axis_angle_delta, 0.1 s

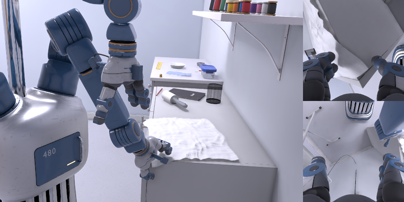R 490 -80 1120, 0 0 -100, 0 100 0, 115, tips 0 -72 116, 15 70 117, -15 70 117. L 430 191 847, 7 72 -69, -7 -69 -72, 73, tips 0 49 116, 15 -47 117, -15 -47 117. Camera 891 -589 1336, -51 81 -29, 84 55 5

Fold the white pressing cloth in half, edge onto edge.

right position: 0.0 0.0 0.0
left position: 0.2 1.1 0.0; rotation: -0.37 -0.06 0.93 0.1; gripper: 6.9; thumb: 0.0 -0.3 0.0; index: 0.0 0.3 0.0; middle: 0.0 0.3 0.0
